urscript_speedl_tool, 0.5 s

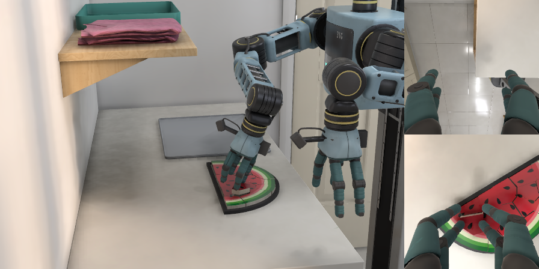R 70 544 1279, -31 94 13, 40 0 92, 35, tips 19 -26 131, 19 26 131, -19 21 135, -19 -21 135. L 243 440 945, 0 100 0, -12 0 99, 112, tips 19 66 131, 19 -66 131, -19 -66 131, -19 66 131. Base. Camera 602, -1 32 95, 100 2 0

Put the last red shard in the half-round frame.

speedl(in_tool([0.000, 0.001, 0.004, 0.01, -0.07, 0.00]), a=5) # right
rq_move(174) # right
set_thumb([0.000, 0.000, 0.000]) # right
set_index([0.000, 0.000, 0.000]) # right
set_middle([0.000, 0.000, 0.000]) # right
set_ring([0.000, 0.000, 0.000]) # right
speedl(in_tool([0.000, 0.000, 0.000, 0.00, 0.00, 0.00]), a=5) # left
rq_move(0) # left
set_thumb([0.000, 0.000, 0.000]) # left
set_index([0.000, 0.000, 0.000]) # left
set_middle([0.000, 0.000, 0.000]) # left
set_ring([0.000, 0.000, 0.000]) # left
set_base([0.000, 0.000, 0.000])
